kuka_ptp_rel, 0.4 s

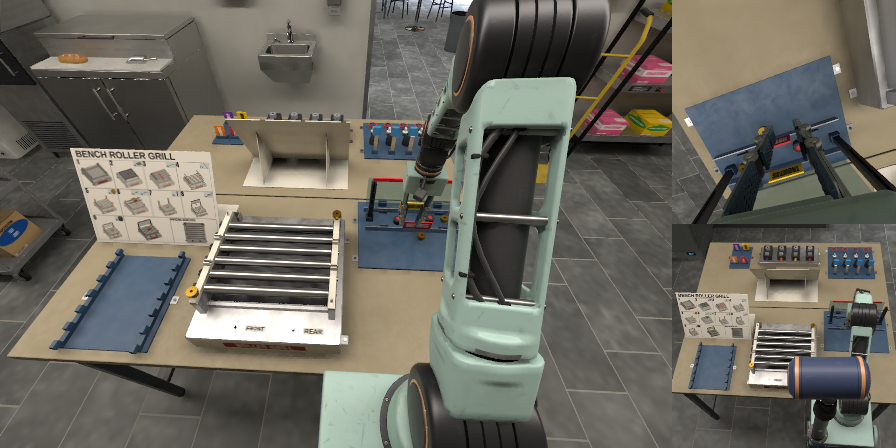R joints -1 35 -9 101 9 45 -9, 528 -54 124, -1 1 -100, 7 100 1, 34. Torso joints 441. Base. Head 3 50. Camera -3 139 716, 64 3 -76, 5 -100 0

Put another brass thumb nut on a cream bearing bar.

PTP_REL {A1 6.05, A2 6.54, A3 1.14, A4 -7.35, A5 -0.30, A6 0.72, A7 -7.98}
